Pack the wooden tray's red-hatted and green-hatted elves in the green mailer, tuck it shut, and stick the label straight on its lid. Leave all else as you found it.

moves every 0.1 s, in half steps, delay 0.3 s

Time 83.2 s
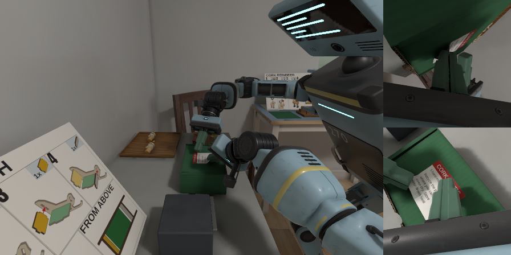C520 R500579403465567435412501548000e563539503 L512580394457552574426433505000e567565284

R502508502
R502508502502500500500
hold
hold
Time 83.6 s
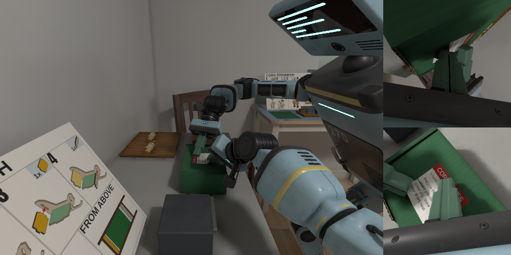C520 R499581402464566434412500548000e562540501 L512581394457553574426433505000e567565284

L500498500500500500510
L500498500500500500509
L500498500
hold
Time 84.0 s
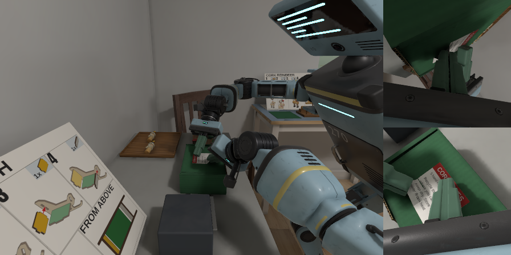C520 R500581402464566434412500548000e563540501 L512581394457553573426433505000e567565284

hold
L502498498
R500510500 L503494492
L510490477e512484477
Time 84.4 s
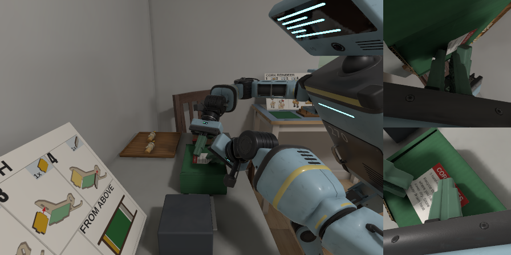C520 R500581402464566434412500548000e563540501 L512580394457553574426433505008e566564284

R500510502 L516490462
L516496448
L512504444500502500500
L506516463
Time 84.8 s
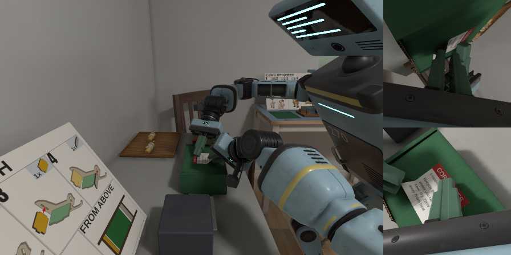C520 R500581401464566434412500548000e562540501 L514578390457553573426433505008e568563282

L500524486
L498518498
hold
hold
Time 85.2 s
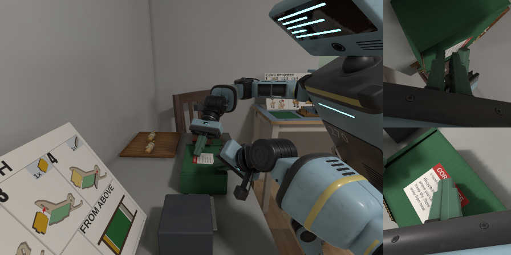C520 R500581401464566434412500548000e563540501 L517580381458553574426433505008e575561273

R497508525 L498510500
R492508539 L498512500
R492508501 L498512500
R495508452
